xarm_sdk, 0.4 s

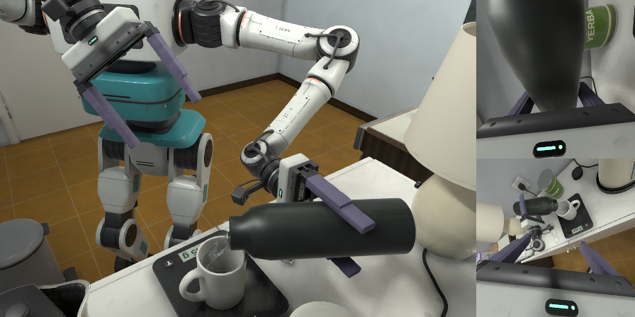R 417 253 279, 13 62 -77, 20 -78 -59, 128. L 524 582 160, 75 66 0, -1 1 -100, 85. Camera 887 475 539, -81 -16 -56, -20 98 1
right.set_servo_cartesian([417.1, 253.2, 278.7, -142.5, -12.8, 4.4])
right.set_gripper_position(850)
left.set_servo_cartesian([524.2, 582.0, 160.5, -90.1, 1.0, -48.6])
left.set_gripper_position(564)

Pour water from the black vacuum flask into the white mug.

right.set_servo_cartesian([416.7, 252.8, 279.1, -142.5, -12.9, 4.4])
left.set_servo_cartesian([523.3, 582.7, 148.6, -93.1, -3.8, -48.5])
left.set_gripper_position(497)
